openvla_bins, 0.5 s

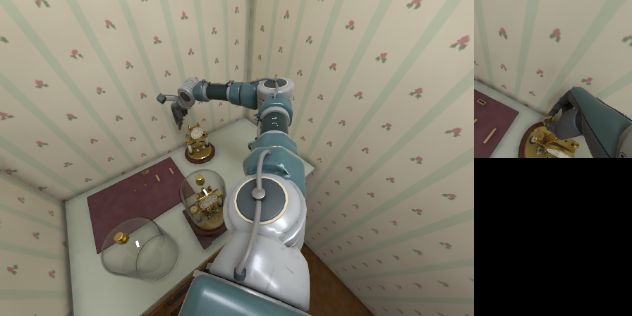R -279 -165 757, -17 73 67, -61 -61 51, 0, tips 15 37 124, 16 58 125, 6 45 64, -10 42 57, -22 41 52. Base. Head -73 49. Camera 701, 0 -66 -75

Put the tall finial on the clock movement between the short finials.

170 110 138 129 128 128 0 128 128 128 128 128 128 128 128 128 128 128 128 128 128 128 128 128 128 128 128
